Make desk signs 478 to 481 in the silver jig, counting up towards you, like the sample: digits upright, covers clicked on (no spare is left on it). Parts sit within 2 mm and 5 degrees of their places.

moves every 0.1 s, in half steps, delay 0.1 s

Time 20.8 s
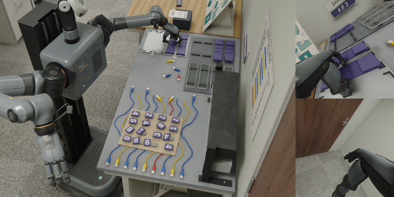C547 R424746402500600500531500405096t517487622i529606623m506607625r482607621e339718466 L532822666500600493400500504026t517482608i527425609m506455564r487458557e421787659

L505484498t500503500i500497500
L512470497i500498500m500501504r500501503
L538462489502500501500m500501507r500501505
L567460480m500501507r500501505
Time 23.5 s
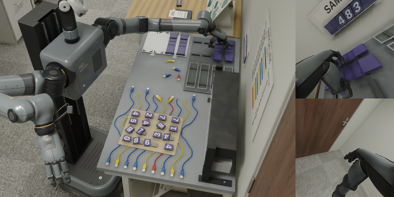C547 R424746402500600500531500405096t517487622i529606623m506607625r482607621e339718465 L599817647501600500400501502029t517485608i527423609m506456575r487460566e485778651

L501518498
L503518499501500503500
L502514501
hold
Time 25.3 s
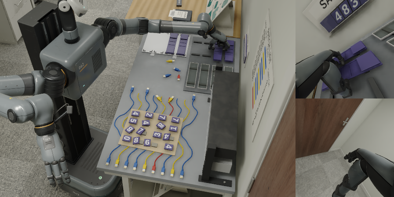C547 R424746402500600500531500405096t517487622i529606623m506607625r482607621e339718465 L600821647501600500400501503026t517483608i527425609m506456573r487460565e486779650

L492472503m500500497r500500497
L472458507t500495499m500500497r500500497
L448454513t500494499i499505499m500500497
L419460522498500499500i499506498m500500497r500499498
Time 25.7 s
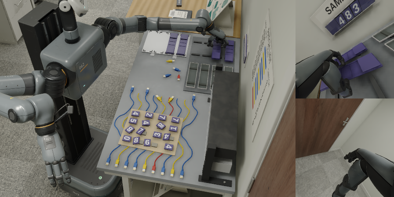C547 R424746402500600500531500405096t517487622i529606623m506607625r482607621e339718465 L593813648501600501400501503025t517483608i527425609m506456569r487460561e480777656

L398472529497500501500
L386484531t501493499i499507498m500500497r500499497
L384490532
L381496532
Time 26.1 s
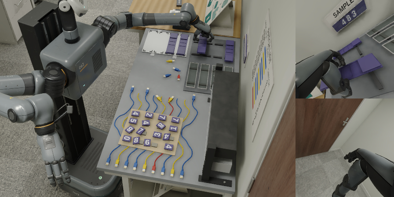C547 R424745402500600500531500405096t517487622i529606623m506607625r482607621e339718465 L570809655501600500400501503025t517483608i526426609m506456566r487458558e457780665

L382500531496500503500t501493498m500499498r500499498
L382500531
L381502532e388504494
L386506531
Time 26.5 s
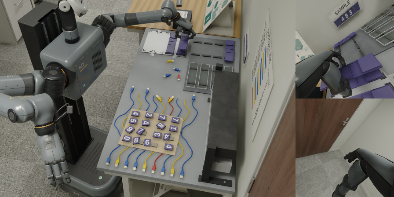C547 R424746402500600500531500405096t517487622i529606623m506607625r482607621e339718465 L544809661501600499400501503025t517482608i526425609m506455564r486457556e432783664

L391510530
L401516527
L416522523498500504500e427514462
L437532517e452530456
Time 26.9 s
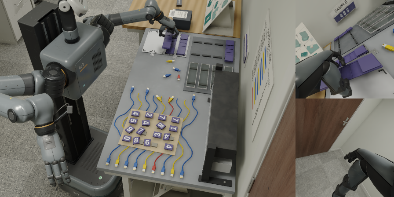C547 R424746402500600500531500405096t517487622i529606623m506607625r482607621e339718465 L524811667501600499400501503025t517482608i526425609m506455564r486457556e415783660

R500500500 L457538511e469526463
L478536505
L490526502
L497514501
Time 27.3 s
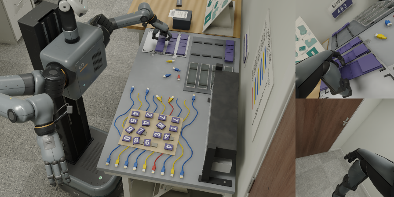C547 R424746402500600500531500405096t517487622i529606623m506607625r482607621e339718466 L516819669500600498400500503025t517482608i526425609m506455564r486457556e407788652

L500506500
hold
hold
L500502500491500500500
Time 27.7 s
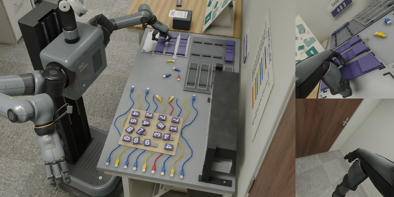C547 R424746402500600500531500405096t517487622i529606623m506607625r482607621e339718466 L516820669500600498400500503025t517482608i526425609m506455564r486457556e407788652

L501504503486500498500
L501502503490500498500
L500502500
L500506500
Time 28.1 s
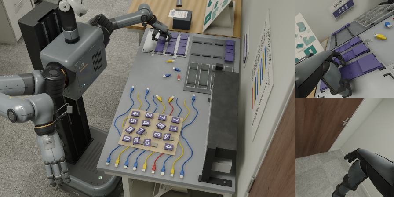C547 R424745402500600500531500405096t517487622i529606623m506607625r482607621e339718466 L516820669501600491400501503025t517482608i526425609m506455564r486457556e408789651

L500508500
L500506500
hold
hold
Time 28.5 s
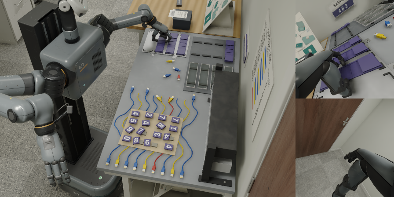C547 R424746402500600500531500405096t517487622i529606623m506607625r482607621e339718466 L516822669501600491400501503025t517482608i527425609m506455564r486457556e407789651

L500500500t501497500i500504499
Lt500500501i500501500
L500498500t500501500i500499500
L500496500t500502500i500498500
L503484499t500503500i500497500m500500501r500500501
L511472496i500497500m500501505r500501505
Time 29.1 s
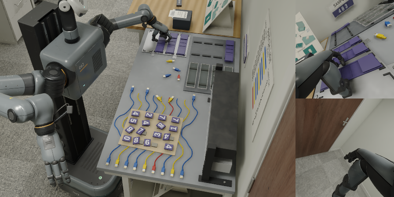C547 R424746402500600500531500405096t517487622i529606623m506607625r482607621e339718466 L516821669501600491400501503028t517484608i527424610m506455564r486457556e408789652

L533466491m500502507r500503506
L560464486502500501500m500501507r500502507
L585468480t501500500m500500506r500501505
L602476475503500499500r500500504
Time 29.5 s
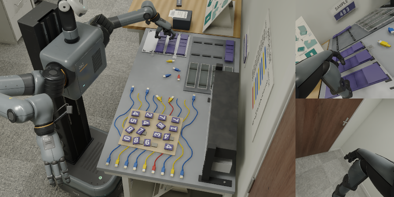C547 R424746402500600500531500405096t517487622i529606623m506607625r482607621e339718466 L523814667500600491400501503029t517486608i527422609m506457571r487460563e414788656

L612486473505500498500
L616492470
L617496471503500499500m500500501
L618498469504500500500
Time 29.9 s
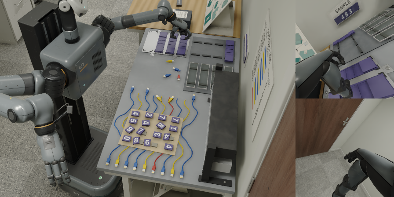C547 R424746402500600500531500405096t517487622i529606623m506607625r482607621e339718466 L547811661500600494400500503030t517485608i527422609m506457574r487460566e437787662

L618500469505500498500
L616500470
L618500469504498497500
L616500470
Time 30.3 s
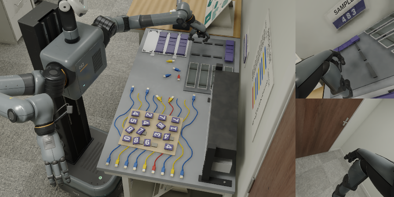C547 R424745402500600500531500405096t517487622i529606623m506607625r482607621e339718466 L576811654499600496400500503030t517485608i527422609m506457575r487460567e468781660

L611502470504500497500
L609504470
L599506473504500497500
L584508477504500497500
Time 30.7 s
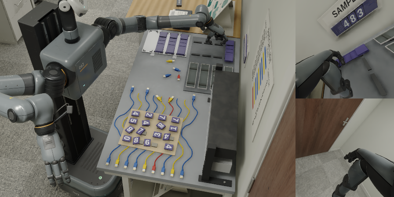C547 R424745402500600500531500405096t517487622i529606623m506607625r482607621e339718466 L601811648499600498400500503030t517485608i527422609m506457575r487460567e491776648

R500500500 L567516480504500497500
L552522483
L532526488
L515526492503502499500
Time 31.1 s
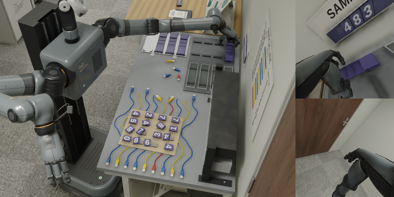C547 R424746402500600500531500405096t517487622i529606623m506607625r482607621e339718466 L614814645500600500400500502030t517485608i527422609m506457575r487460567e502772636

L504518495
hold
hold
hold
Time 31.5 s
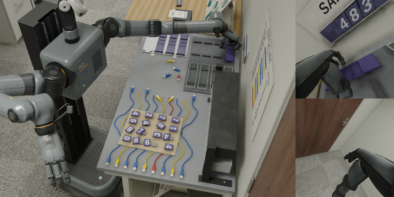C547 R424746402500600500531500405096t517487622i529606623m506607625r482607621e339718465 L615817644500600501400500503030t517485608i527422609m506457575r487460567e503773635

L502510501
L504518502498500499500
L502520501
L500514500
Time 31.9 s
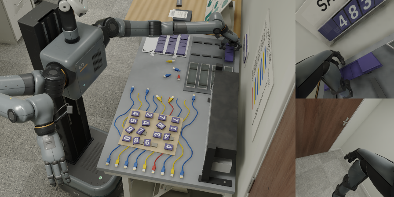C547 R424746402500600500531500405096t517487622i529606623m506607625r482607621e339718465 L616819645501600500400501503030t517485608i527422609m506457575r487460567e503773634

L500508500
hold
hold
Lt500498499i500503499
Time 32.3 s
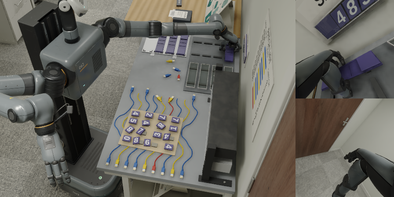C547 R424746402500600500531500405096t517487622i529606623m506607625r482607621e339718465 L616821645501600500400501503030t517485608i527422609m506457575r487460567e503773634

Lt500495499i500505499
hold
Lt500499500i500501500
Lt500497500i500503499m500500498r500500498
L500498500t501494499i500505498m500500497r500500497
L498482499i500506498m500500497r500500497
L492466503t501496500i500504500m500500497r500500497
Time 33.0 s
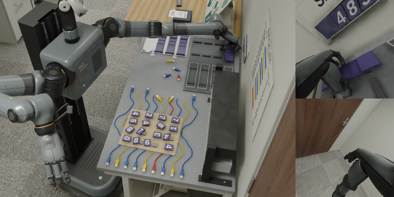C547 R424746402500600500531500405096t517487622i529606623m506607625r482607621e339718465 L616820645501600500400501503025t517483608i527425608m506456573r487460564e503773634

L469456510m500500497r500500497
L441454517t500494499i499505499m500500497r500500497
L412462523t500493498i499506498m500500497r500500497
L392474527m500500497
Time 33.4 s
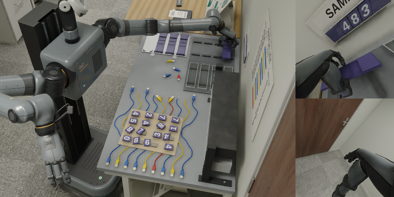C547 R424746402500600500531500405096t517487622i529606623m506607625r482607621e339718465 L609812646501600501400501503025t517482608i527425609m506456569r487460561e496775643

L383484529m500500497r500499498
L377490531m500500497
L377496531496500503500r500499498
L378500529
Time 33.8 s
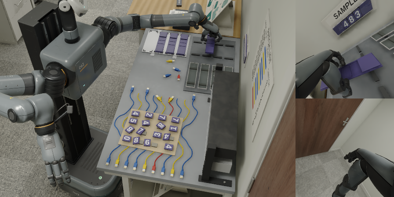C547 R424745402500600500531500405096t517487622i529606623m506607625r482607621e339718465 L580808653502600500400502503025t517482608i527425609m506456565r487459558e465780661

L377502531m500499499r500499499
L377500531
L377500531e384510503
L375502532e382506493
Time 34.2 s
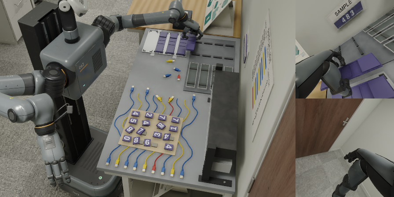C547 R424745402500600500531500405096t517487622i529606623m506607625r482607621e339718465 L554808659502600499400502503025t517482608i527425609m506455564r487458557e439785664

L375502530e385504481
L375502530496500503500e387500473
L379506532e392500462
L384510530e410522442
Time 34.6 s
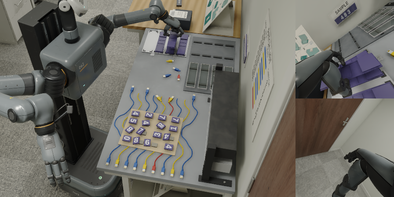C547 R424746402500600500531500405096t517487622i529606623m506607625r482607621e339718465 L530808665501600499400501503025t517482608i527425609m506455564r487458557e419785660

L395516526e427530435
L410524522e447534433
R500500500 L431534516498500504500e464528441
L451540510
